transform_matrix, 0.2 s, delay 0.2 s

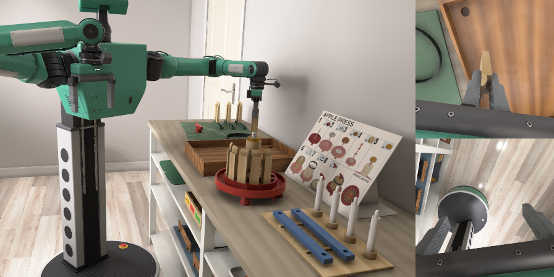R 463 -327 321, 0 0 -100, 0 -100 0, 110. L 482 529 193, 1 0 -100, 53 -85 1, 13. Base. Camera 1413 -971 530, -61 75 -26, 77 64 5
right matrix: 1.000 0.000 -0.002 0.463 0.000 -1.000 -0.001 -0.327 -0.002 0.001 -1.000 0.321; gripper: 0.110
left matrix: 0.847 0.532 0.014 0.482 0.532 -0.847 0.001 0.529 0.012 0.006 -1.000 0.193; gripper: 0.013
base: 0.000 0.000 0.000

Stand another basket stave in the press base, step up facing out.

right matrix: 1.000 0.000 -0.002 0.463 0.000 -1.000 0.001 -0.327 -0.002 -0.001 -1.000 0.321
left matrix: 0.652 0.758 0.017 0.562 0.758 -0.652 0.001 0.435 0.012 0.012 -1.000 0.196; gripper: 0.000
